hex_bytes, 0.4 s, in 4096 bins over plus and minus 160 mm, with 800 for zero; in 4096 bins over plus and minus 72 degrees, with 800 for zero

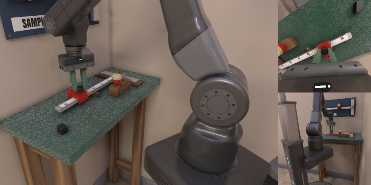R -201 322 667, 0 100 0, -75 0 -66, 24. Base. Camera 1241, 2 45 89, 100 -5 0

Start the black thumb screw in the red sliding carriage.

80E808809803800A00E1E800800800
